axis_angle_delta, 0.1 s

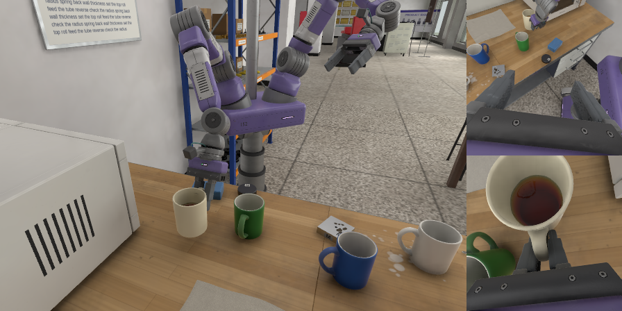R 538 -418 80, 36 -34 -87, -69 -73 0, 18. L 422 87 385, 7 -77 -63, -100 -2 -8, 94. Camera 1128 -570 522, -83 34 -44, 38 92 0

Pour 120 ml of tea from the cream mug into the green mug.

right position: -1.0 1.2 1.0; rotation: -0.27 -0.02 0.96 3.6; gripper: 0.0
left position: -0.1 0.0 0.0
